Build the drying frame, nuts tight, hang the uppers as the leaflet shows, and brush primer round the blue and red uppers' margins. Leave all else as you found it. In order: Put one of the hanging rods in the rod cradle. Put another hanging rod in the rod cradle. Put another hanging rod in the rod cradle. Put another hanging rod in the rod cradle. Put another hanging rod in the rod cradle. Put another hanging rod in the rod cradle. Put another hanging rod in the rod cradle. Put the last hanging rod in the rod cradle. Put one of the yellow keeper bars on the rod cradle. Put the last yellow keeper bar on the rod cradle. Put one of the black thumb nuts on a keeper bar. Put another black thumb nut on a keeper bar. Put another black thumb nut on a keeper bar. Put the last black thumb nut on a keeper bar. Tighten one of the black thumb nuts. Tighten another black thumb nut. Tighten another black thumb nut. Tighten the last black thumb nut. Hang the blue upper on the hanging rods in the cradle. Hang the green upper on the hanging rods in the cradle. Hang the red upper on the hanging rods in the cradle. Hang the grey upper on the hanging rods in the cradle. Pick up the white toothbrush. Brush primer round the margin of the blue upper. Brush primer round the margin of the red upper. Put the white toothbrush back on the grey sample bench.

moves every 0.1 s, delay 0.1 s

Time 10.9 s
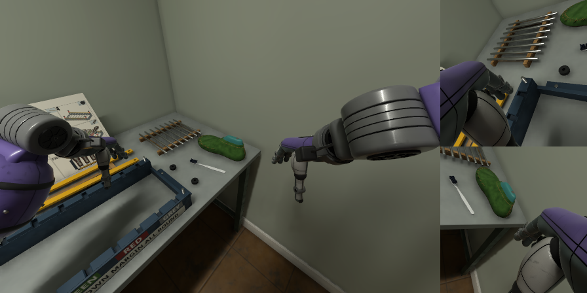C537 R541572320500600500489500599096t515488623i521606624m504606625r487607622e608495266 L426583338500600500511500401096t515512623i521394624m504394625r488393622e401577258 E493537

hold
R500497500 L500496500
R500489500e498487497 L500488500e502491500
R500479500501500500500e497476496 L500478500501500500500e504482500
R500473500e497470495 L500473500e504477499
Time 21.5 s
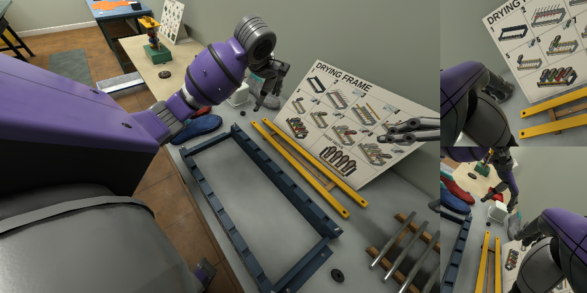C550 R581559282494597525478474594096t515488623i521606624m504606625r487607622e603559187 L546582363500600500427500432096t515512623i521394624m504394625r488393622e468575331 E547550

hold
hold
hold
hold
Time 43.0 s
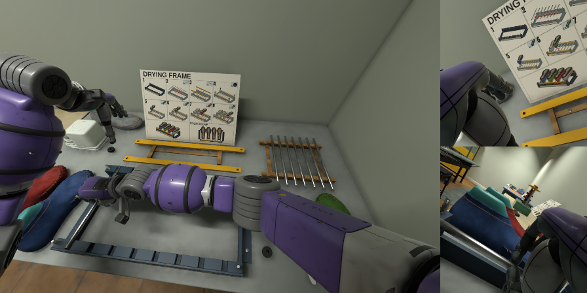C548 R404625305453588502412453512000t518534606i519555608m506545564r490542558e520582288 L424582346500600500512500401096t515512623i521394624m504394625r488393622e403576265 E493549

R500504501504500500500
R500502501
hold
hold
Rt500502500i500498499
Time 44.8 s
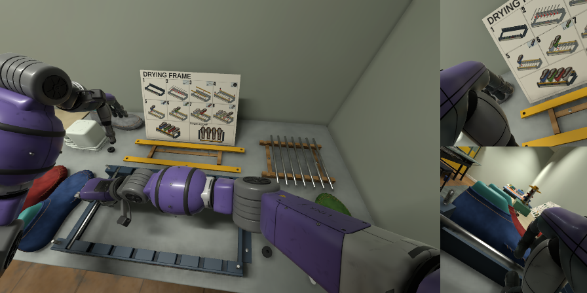C548 R404627305453588506412453510010t517530606i518565607m506544573r490540565e520583287 L424582346500600500512500401096t515512623i521394624m504394625r488393622e403576265 E493549

R500484500e503494508
R500491499e502497504
Re500499502
R500500500
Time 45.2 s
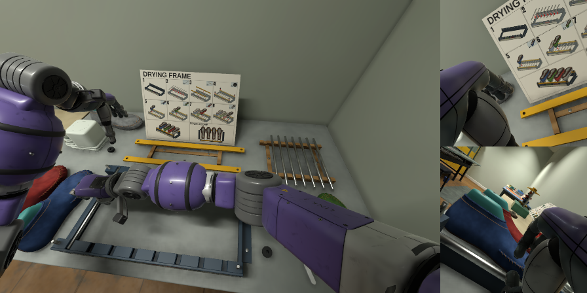C548 R404621305453588506412453510010t517530606i518565607m506544574r490540566e521581290 L424582346500600500512500401096t515512623i521394624m504394625r488393622e403576264 E493549

hold
Rt500499501i499501502m500500501
Rt501493509i499509511m499501512
Rt502481517i499523517m498514535
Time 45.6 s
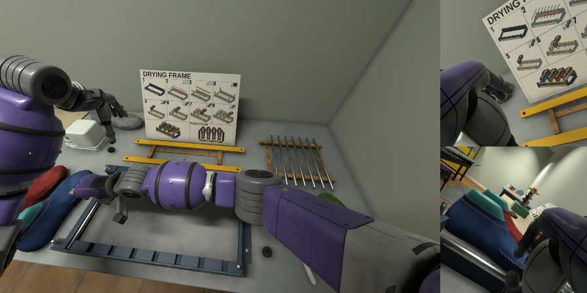C548 R404621305453588506412453510011t517529607i517566609m506544574r490540566e521581290 L424582346500600500512500401096t515512623i521394624m504394625r488393622e403576265 E493549

Rt500469517i503534514m499536547
Rt499469509i506528506m499558538
Rt498477501i506514501m501544518
Rt497488498i504506499m502528502
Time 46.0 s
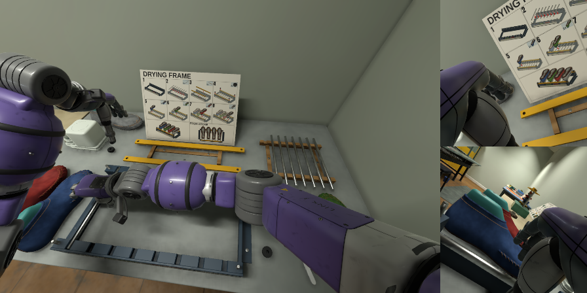C548 R404621305453588506412453510083t518496625i521602625m505587626r490540566e521581290 L424582346500600500512500401096t515512623i521394624m504394625r488393622e403576265 E493549

Ri502503499m502512499
hold
Rt499500500i501499500m500499500
R501491500t500506501i500494501m500491500e502496504
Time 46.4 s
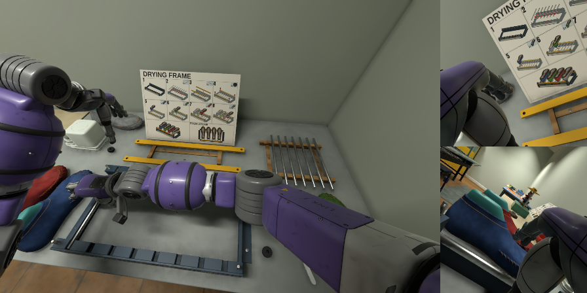C548 R404621305453588506412453510096t515488623i523604625m507606625r490540566e521581290 L424582346500600500512500401096t515512623i521394624m504394625r488393622e403576265 E493549

R502477501t500511501i500489500m500488500e505493509
R514474506500500499500t500511501m500488500e516493513
R531482513500500498500t500512500m500488500e531494518
R544490518500499498500t500511500i500494499m500488500
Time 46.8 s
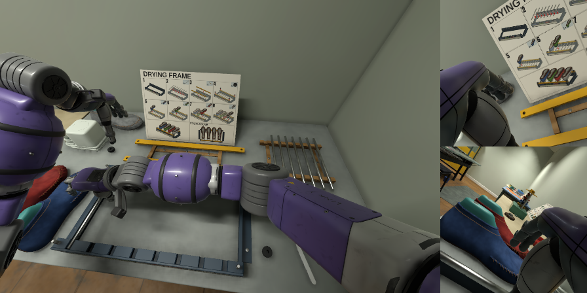C548 R409613307454589507412454510077t515500625i523592626m506592625r490540566e524579293 L424582346500600500512500401096t515512623i521394624m504394625r488393622e403576265 E493549

R550498521500499497500t500511500i500489500m500488500
R551501521500499497500t500512500i500487500m500488500
R552502522t500511500i500488500m500488500
R551501521500499498500t500510500i500488500m500488500
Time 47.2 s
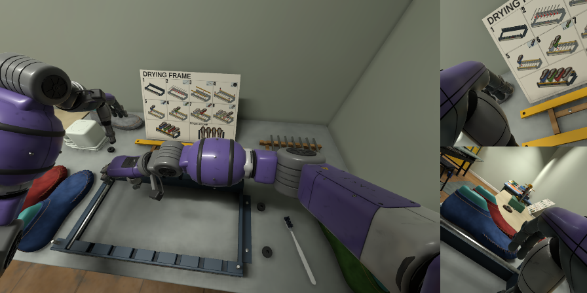C548 R430612315457590507410457509050t515513625i523580625m506577625r490540566e543575301 L424582346500600500512500401096t515512623i521394624m504394625r488393622e403576264 E493549

R552501521500499497500t500509500i500488500m500489500
R552501522499499497500t500510500i500489500m500495500
R551502521499499497500t500509500i500495500m500497500
R551502522500499497500t500504500i500496500m500499500
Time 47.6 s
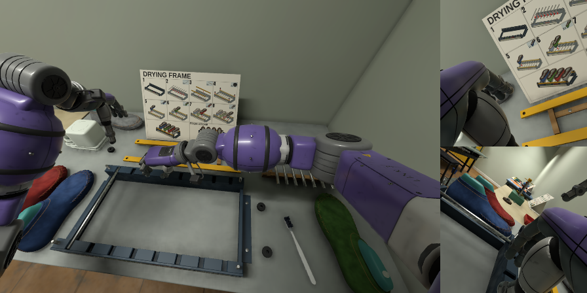C548 R452612324461592506409460508026t515525625i523566625m506566625r490540566e562568304 L424582346500600500512500401096t515512623i521394624m504394625r488393622e403576264 E493549

R551501521500498497500m500498500
R551501521500499497500t500505498i500496499m500496499r500500499
R550502520500499497500t500502500i501500500m500499500r500500501
R552503520499499496500i500501500m500501500e529496487
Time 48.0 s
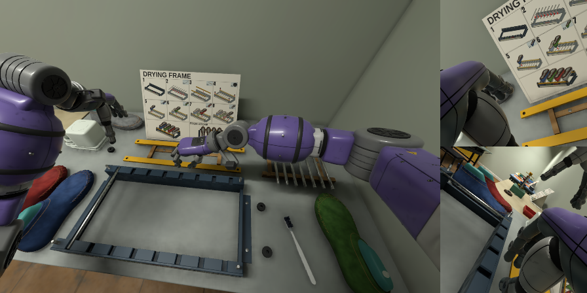C548 R474613333464593506407464506018t515530624i523563625m506563625r490540565e578563302 L424582346500600500512500401096t515512623i521394624m504394625r488393622e403576264 E493549

R552504519499500496500r500500501e527494488
R552505518499500495500e524494488
R552506517499500494500e521494488
R552505516499501493500e519493489
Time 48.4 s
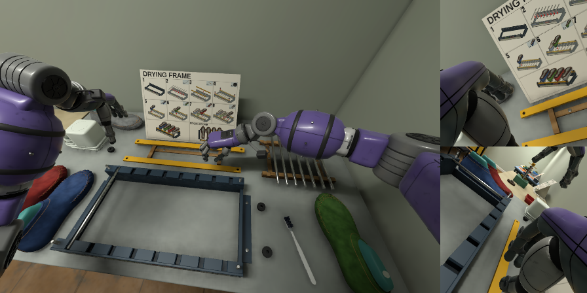C548 R497615341470595505405470506020t515530625i523565625m506565625r490540567e590561296 L424582346500600500512500401096t515512623i521394624m504394625r488393622e403576265 E493549

R552507514499501493500e517492490
R553508514499501492500
R552507515499501492500
R553509514498501491500
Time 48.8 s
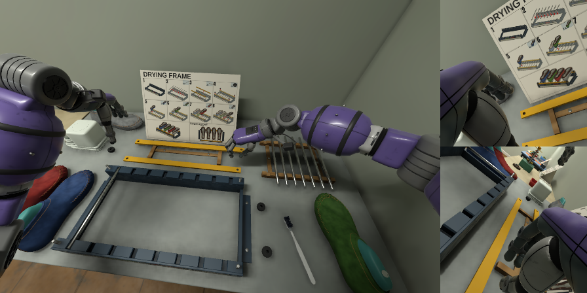C548 R520618347480598504402480508020t515530625i523565625m506565625r490540567e598558292 L424582346500600500512500401096t515512623i521394624m504394625r488393622e403576265 E493549

R552508513498501492500
R551507513498502492500e507492498
R551508514499502492500
R549507514499501492500
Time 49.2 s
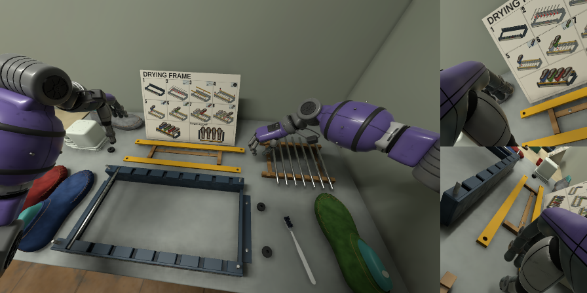C548 R543621353492600501401492510020t515530625i523565625m506565625r490540567e601555289 L424582346500600500512500401096t515512623i521394624m504394625r488393622e403576264 E493549

R540506511499501493500
R526504507499501495500
R512502503
hold
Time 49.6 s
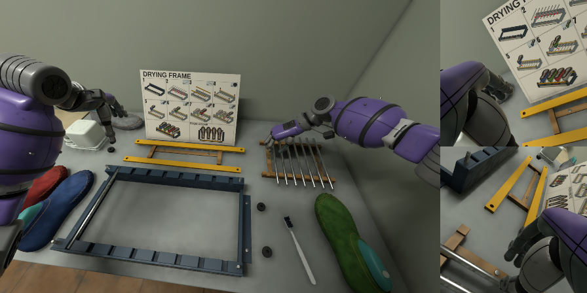C548 R558623356500600500401500512020t515530625i523565625m506565625r490540567e602554290 L424582346500600500512500401096t515512623i521394624m504394625r488393622e403576265 E493549

hold
R499502500
R499512499
R499521499
R500522500
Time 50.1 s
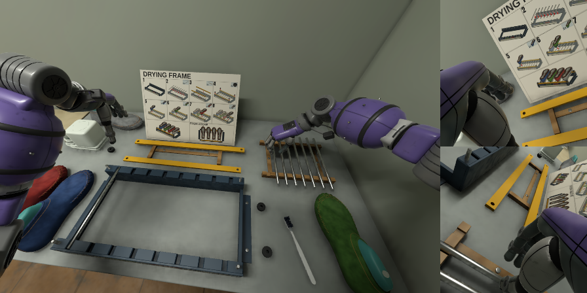C548 R558625356500600500401500512020t515530625i523565625m506565625r490540567e601555290 L424582346500600500512500401096t515512623i521394624m504394625r488393622e403576265 E493549

R499516500
R500509499
R500503500
hold
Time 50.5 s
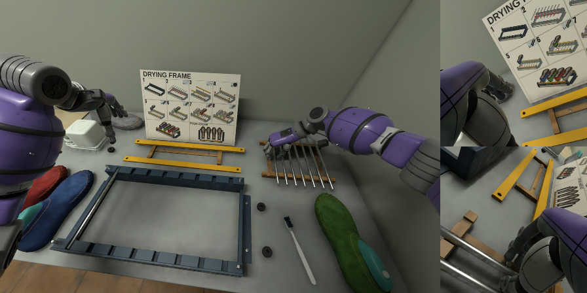C548 R558632356500600500401500512020t515530625i523565625m506565625r490540567e599559290 L424582346500600500512500401096t515512623i521394624m504394625r488393622e403576264 E493549

hold
Rt500504500i500497500m500497500
Rt500506500i500495500m500495500
Rt500506500m500495500
Rt500506500i500495500m500495500
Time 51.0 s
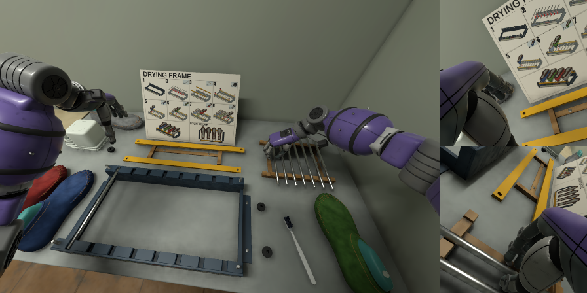C548 R558633356500600500401500512015t515532625i523562625m506562625r490540567e598559290 L424582346500600500512500401096t515512623i521394624m504394625r488393622e403576265 E493549

Rt500500499i500495500m500495500
Rt500499499i500495500m500495500
Ri500494500m500499500
Rt500508498i500499499m500499499r500500499
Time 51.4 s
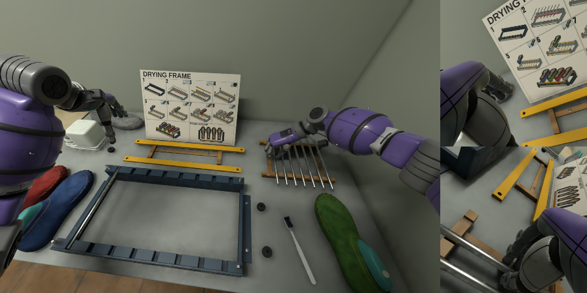C548 R558633356500600500401500512008t515534625i524557626m506557626r490540567e598559290 L424582346500600500512500401096t515512623i521394624m504394625r488393622e403576265 E493549

Rt501515496i499498498m500497498r500500497
Rt502519494i499496497m499494496
Rt502516496i499494498m499493497r500500497
Rt501514496i499493498r500500497
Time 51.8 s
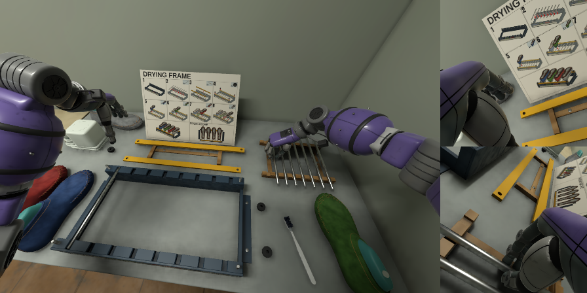C548 R558633356500600500401500512005t515536624i524557625m507557625r490540564e598559290 L424582346500600500512500401096t515512623i521394624m504394625r488393622e403576265 E493549

R499497500r500500497
R498485500r500500497e506489500
R494472498500499501500
R481468494500498503500r500501497
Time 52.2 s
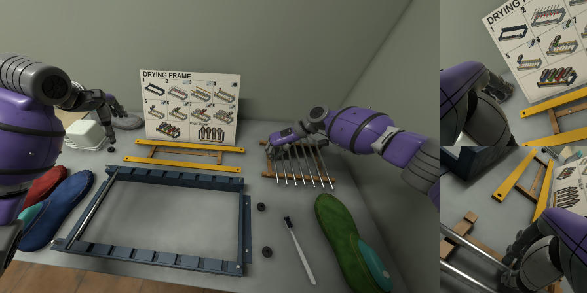C548 R558630356500600500401500512005t515536625i524556625m506556625r490540561e599557290 L424582346500600500512500401096t515512623i521394624m504394625r488393622e403576264 E493549

R465472489499498505500
R455477486498497506500
R451482485498497507500r500501498
R449483484499497507500e494499505
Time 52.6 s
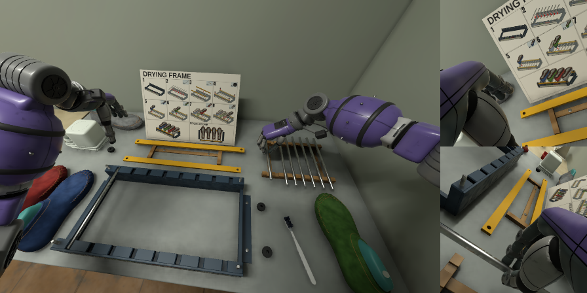C548 R545618352494600499401495508005t515536625i524556625m506556625r490541558e602554290 L424582346500600500512500401096t515512623i521394624m504394625r488393622e403576265 E493549

R449483483499497507500e493499507
R449484483499497507500e490501508
R449488482498497507500e488504509
R449487483499498507500e486504510
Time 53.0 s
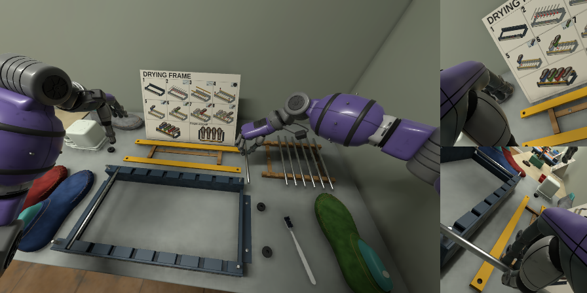C548 R522612345485599496401485504005t515536625i524556625m506557625r490542556e598554293 L424582346500600500512500401096t515512623i521394624m504394625r488393622e403576265 E493549

R449491481499498507500e485506510
R449493480500499506500e483506510
R448497478500500506500e481507510
R450500478500501505500e480507510
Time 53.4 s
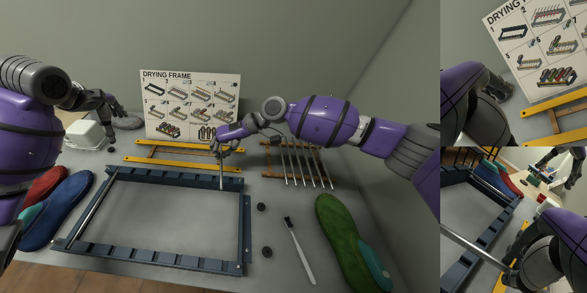C548 R500608337476597495403476502005t515536625i524556625m506557625r490542556e592556297 L424582346500600500512500401096t515512623i521394624m504394625r488393622e403576265 E493549

R449503477500502505500e477507510
R449504477500503505500e475507510
R449505476500503505500e472506511
R450506475500503505500
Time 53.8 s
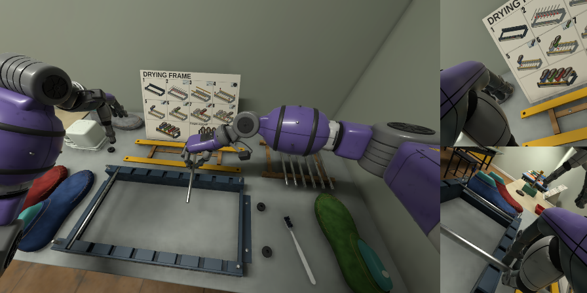C548 R477609328469595496405469504005t515536625i524556625m506556625r490542556e582559302 L424582346500600500512500401096t515512623i521394624m504394625r488393622e403576265 E493549

R449504476501502505500
R450505477501502504500
R450506476501503504500
R449506476501503504500
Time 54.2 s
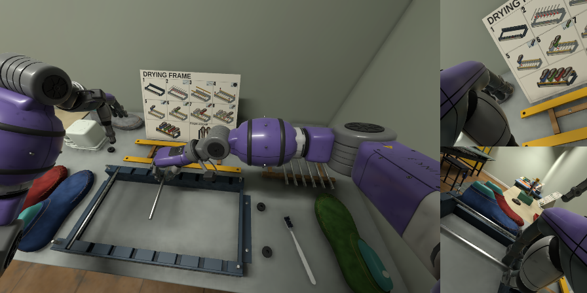C548 R455611317463593497407463507005t515536625i524556625m506556625r490542556e567563305 L424582346500600500512500401096t515512623i521394624m504394625r488393622e403576265 E493549

R450505477501503505500
R451505478500503505500
R452506478500503504500
R460510482501503503500
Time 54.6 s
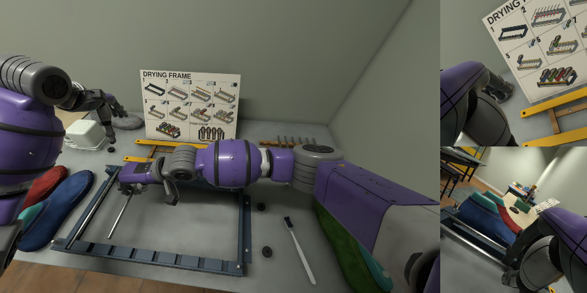C548 R433613307456590499411457510005t515536625i524556625m506556625r490542556e550575301 L424582346500600500512500401096t515512623i521394624m504394625r488393622e403576265 E493549

R473514488501502502500
R486510494
R497504499
hold
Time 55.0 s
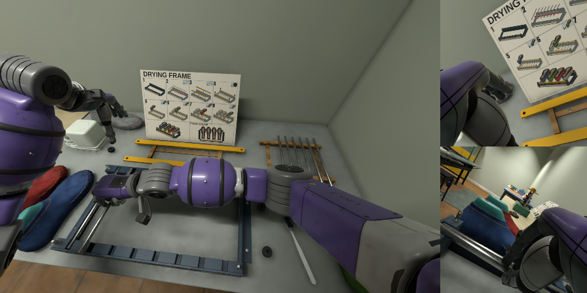C548 R420617301453588501412454512005t515536625i524556625m506556625r490542556e538583294 L424582346500600500512500401096t515512623i521394624m504394625r488393622e403576265 E493549

hold
Rt502514495i498493497m500493496r500501499
hold
R501503500501501500500
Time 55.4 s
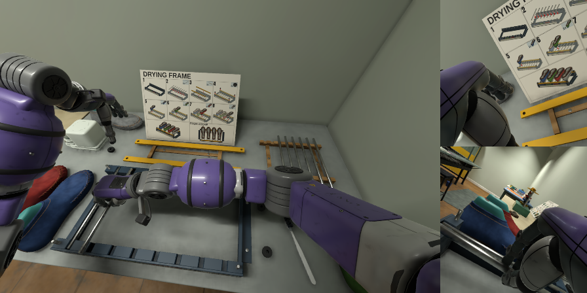C548 R420618301453588501412454512005t515536625i524556625m506556625r490542556e538583294 L424582346500600500512500401096t515512623i521394624m504394625r488393622e403576265 E493549

R502510501
R502512502501501500500t502515495m499495498
R501507506
R501504506502500500500
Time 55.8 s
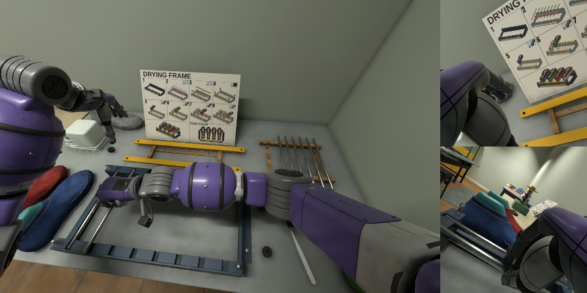C548 R421621302453588502412454513005t515536625i523556625m506556625r490543555e538585292 L424582346500600500512500401096t515512623i521394624m504394625r488393622e403576265 E493549

R500504502505500500500
R500505500505500500500
R500502500
hold
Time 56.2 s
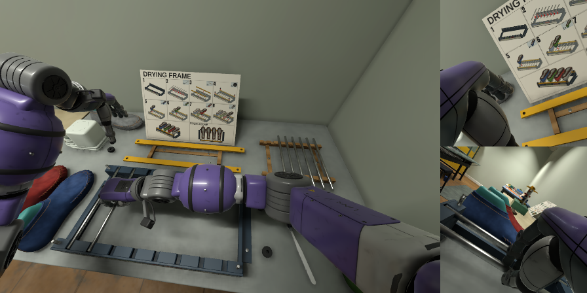C548 R421623303453588507412453510005t515536625i523556625m506556625r490543555e538586292 L424582346500600500512500401096t515512623i521394624m504394625r488393622e403576265 E493549

hold
R500501501t501508498i499497499m500497499
Rt499500500i500499500m500499500
Rt500499500i500501500m500501500
Rt500499500i500502500m500502500
Rt500498500i500502500m500503500
Rt500497500i500503500m500503500
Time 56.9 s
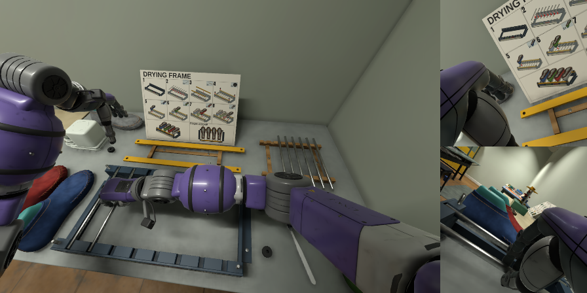C548 R421623303453588507412453510009t515534625i523558625m506558625r490543555e538586292 L424582346500600500512500401096t515512623i521394624m504394625r488393622e403576265 E493549

Rt500495500i500506500m500505500r500498504
Ri500505500m500505500r500499505
Rr500499506
Rr500499506
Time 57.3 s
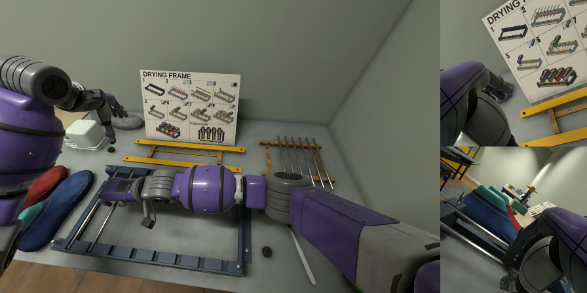C548 R421623303453588507412453510018t515530625i523563625m506563625r490542558e538586292 L424582346500600500512500401096t515512623i521394624m504394625r488393622e403576265 E493549

Rr500499505
Rr500499504
hold
hold
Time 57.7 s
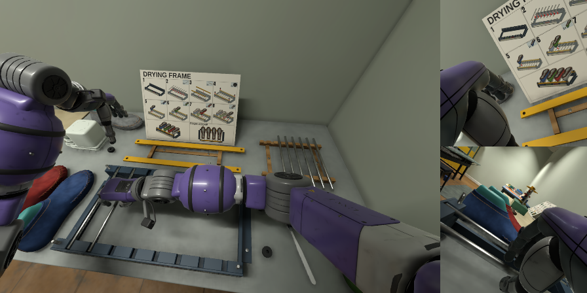C548 R421623303453588507412453510020t515529625i523564625m506564625r490540565e538586292 L424582346500600500512500401096t515512623i521394624m504394625r488393622e403576265 E493549

R500492499
R500479499
R507471503500500498500
R518470509500500496500
